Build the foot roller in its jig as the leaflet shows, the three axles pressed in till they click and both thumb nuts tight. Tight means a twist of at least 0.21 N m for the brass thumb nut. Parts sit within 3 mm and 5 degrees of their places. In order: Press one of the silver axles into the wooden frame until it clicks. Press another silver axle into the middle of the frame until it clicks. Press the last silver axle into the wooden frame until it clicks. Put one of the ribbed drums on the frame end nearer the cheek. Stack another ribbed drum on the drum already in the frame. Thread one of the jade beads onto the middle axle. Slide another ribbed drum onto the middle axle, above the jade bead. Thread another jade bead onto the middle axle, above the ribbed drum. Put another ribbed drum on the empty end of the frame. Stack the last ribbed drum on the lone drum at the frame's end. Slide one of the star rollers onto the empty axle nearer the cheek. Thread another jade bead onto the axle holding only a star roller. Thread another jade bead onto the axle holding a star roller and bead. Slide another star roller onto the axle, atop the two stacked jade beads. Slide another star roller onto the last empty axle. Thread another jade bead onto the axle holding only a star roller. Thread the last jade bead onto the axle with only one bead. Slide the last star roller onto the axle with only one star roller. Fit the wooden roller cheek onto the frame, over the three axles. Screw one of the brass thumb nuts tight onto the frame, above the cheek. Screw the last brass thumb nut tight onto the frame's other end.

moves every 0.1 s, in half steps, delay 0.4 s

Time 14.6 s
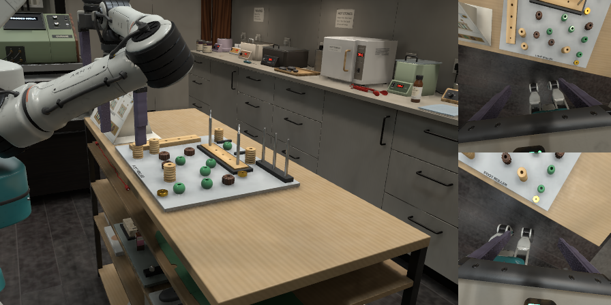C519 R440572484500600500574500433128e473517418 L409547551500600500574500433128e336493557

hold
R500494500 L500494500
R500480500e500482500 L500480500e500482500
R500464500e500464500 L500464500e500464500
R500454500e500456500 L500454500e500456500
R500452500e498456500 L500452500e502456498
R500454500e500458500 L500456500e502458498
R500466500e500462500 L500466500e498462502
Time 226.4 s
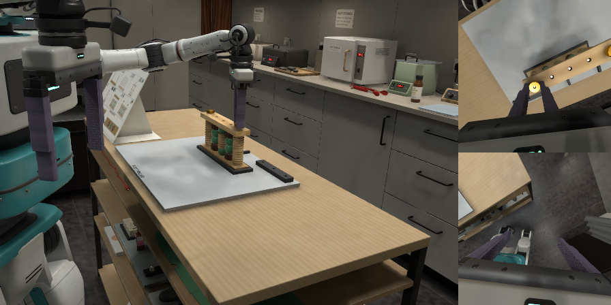C519 R441557404500600500482500402128e403503341 L509584562500600500484500599029e441537586

L500504500500604500500
L500504500500604500500
L500504500500604500500
L500504500500604500500e500494502
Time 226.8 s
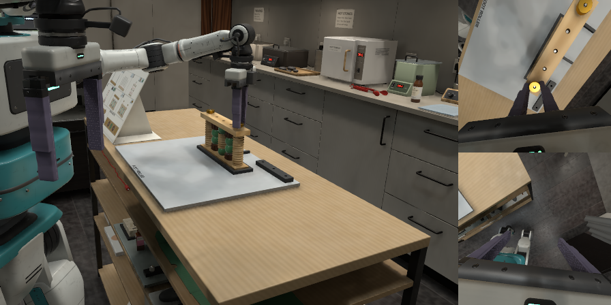C519 R441557404500600500482500402128e403503341 L509584562500600500550500587029e441537586

L500504500500604500500
L500504500500604500500
L500504500500604500500
L500504500500604500500
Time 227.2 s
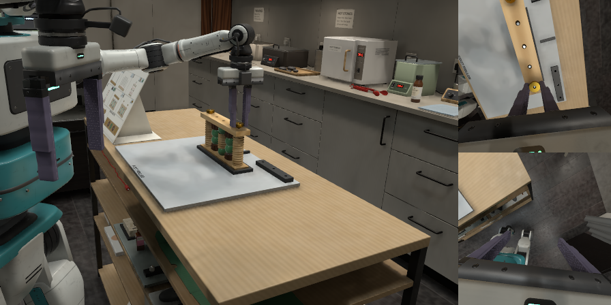C519 R441557404500600500482500402128e403503341 L509584562500600500598500517029e441537586

L500504500500604500500
L500504500500604500500
L500504500500604500500
L500504500500604500500
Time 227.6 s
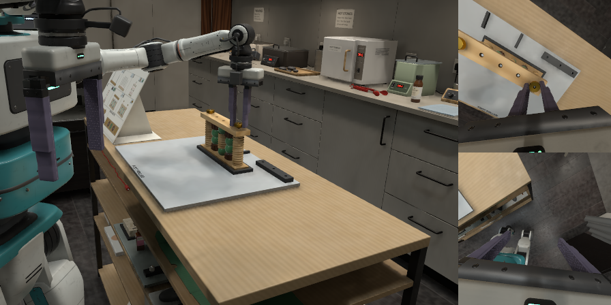C519 R441557404500600500482500402128e403503341 L509584562500600500582500443029e441536586

L500504500500596500500
L500504500500560500500
L500504500500522500500
hold
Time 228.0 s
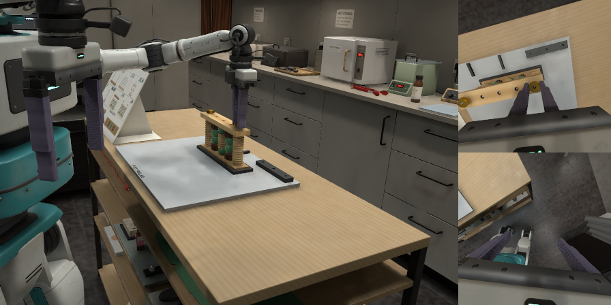C519 R441557404500600500482500402128e403503341 L509584562500600500519500402029e441537586

hold
L500500500
hold
hold
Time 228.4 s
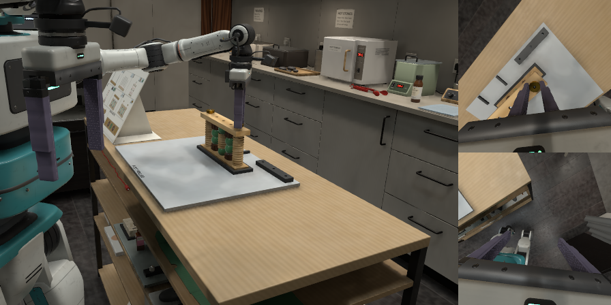C519 R441557404500600500482500402128e403503341 L509584562500600500482500402029e441537586

hold
L500502500500496500510
L500504500500486500508
L500504500500450500500
L500504500500412500500
L500502500500394500500
L500498500500392500500
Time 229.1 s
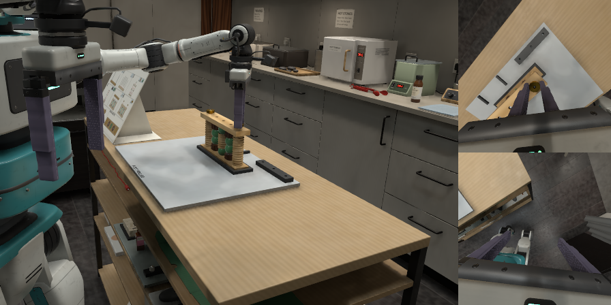C519 R441557404500600500482500402128e403503341 L509584562500600500485500401029e441537586

L500498500500392500500
L500500500500392500500
L500500500500392500500
L500500500500392500500
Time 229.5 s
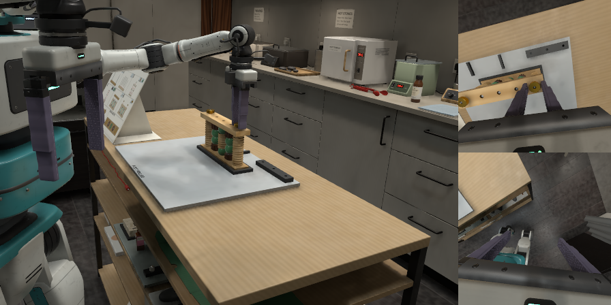C519 R441557404500600500482500402128e403503341 L509584562500600500556500417037e441537586

L500500500500392500500
L500500500500390500500e496496503
L500500500500390500500
L500500500500392500500
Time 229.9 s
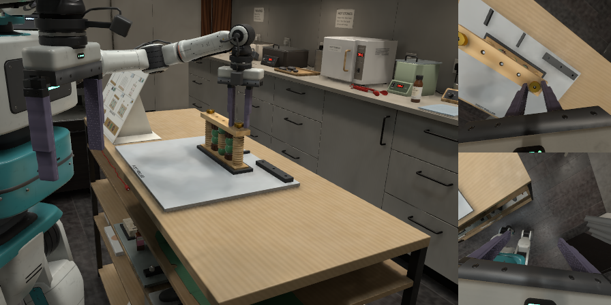C519 R441557404500600500482500402128e403503341 L509584562500600500599500485037e441538586

L502500500500392500500
L500500500500392498500
L500500500500392498500
L500498500500392500500
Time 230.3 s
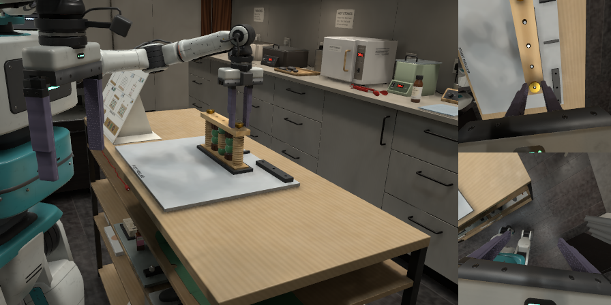C519 R441557404500600500482500402128e403503341 L509584562500600500584500554037e441537586

L500498500500392500500
L500500500500392500500
L500500500500392500500
L500500500500392500500e502496500
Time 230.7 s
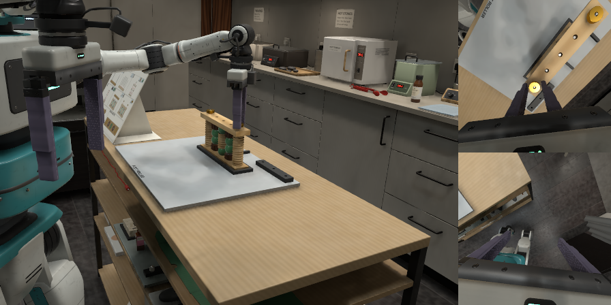C519 R441557404500600500482500402128e403503341 L509584562500600500518500598037e441538586

L500500500500392500500
L500500500500392500500
L500500500500392500500
L500500500500392500500
